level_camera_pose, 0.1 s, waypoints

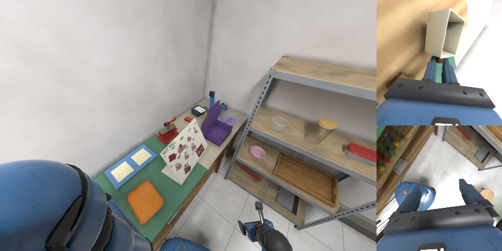R 294 726 124, 13 91 39, 98 -17 8, 94. L -577 846 153, -69 68 -23, -69 -72 -9, 18. Base. Camera 1764, 0 67 74, 100 0 0
R574681281513591539598483508094 L356711288431568477431428491018 B500500500

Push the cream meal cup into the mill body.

L358711291431568477431428491000 B499500500
